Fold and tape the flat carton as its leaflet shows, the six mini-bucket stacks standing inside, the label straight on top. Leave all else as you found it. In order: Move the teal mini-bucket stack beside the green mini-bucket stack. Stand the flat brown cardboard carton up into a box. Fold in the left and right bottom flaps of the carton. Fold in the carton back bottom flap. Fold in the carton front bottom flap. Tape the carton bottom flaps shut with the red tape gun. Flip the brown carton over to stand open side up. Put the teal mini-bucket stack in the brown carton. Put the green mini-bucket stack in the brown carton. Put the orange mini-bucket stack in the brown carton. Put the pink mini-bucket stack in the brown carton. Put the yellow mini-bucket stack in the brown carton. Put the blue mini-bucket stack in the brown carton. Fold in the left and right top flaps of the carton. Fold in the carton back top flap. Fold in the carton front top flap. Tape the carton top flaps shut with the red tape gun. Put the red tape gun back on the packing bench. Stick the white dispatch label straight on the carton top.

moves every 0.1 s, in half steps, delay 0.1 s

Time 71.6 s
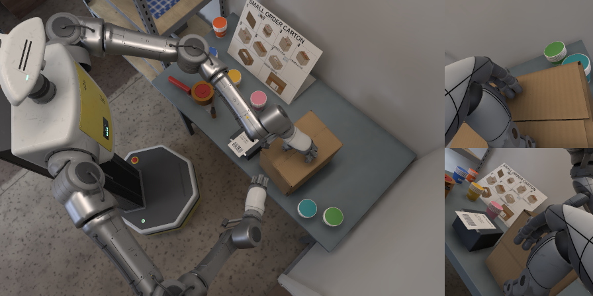C571 R510803307512591541526457587057t513514634i525588635m506587635r489588631e446720218 L549789336502600498409502542072t512492634i525404635m507404636r489404631e459723405

R505498485 L499516485 B500510499
R503500486500498500500 L499516487m500499500 B500510499
R501500487 L498516488 B500509499
R502498489 L497516493 B500508499
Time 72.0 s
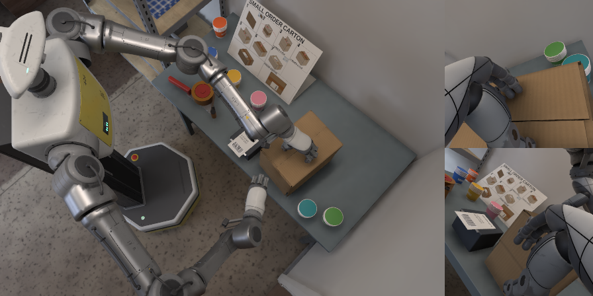C571 R510803307512590541525457587057t513514634i525588635m506587635r489588631e445718222 L549789336501600498409502542073t511493633i525404635m507404635r489404631e458723405

R503498490 L497516493m500499501 B500507499
R501500491 L498516494 B500506499
R502500493 L496516495 B500505499
R500498496 L495516498499498498500t499503501 B500504499
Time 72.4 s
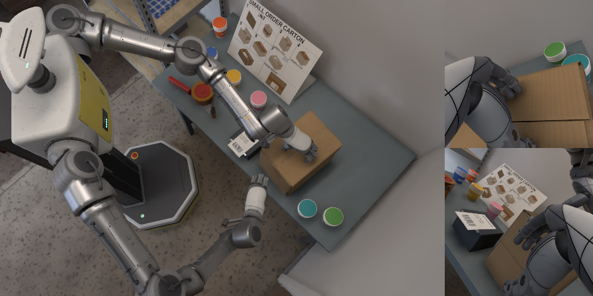C571 R510803307512590541525457587057t513514634i525588635m506587635r489588631e444718224 L549789336502600498409502542073t511494633i525404635m506404635r489404631e457723403

R501498497 L496516500
R499498498 L494516500t500502501m500498501 B500501500
L494516500
hold
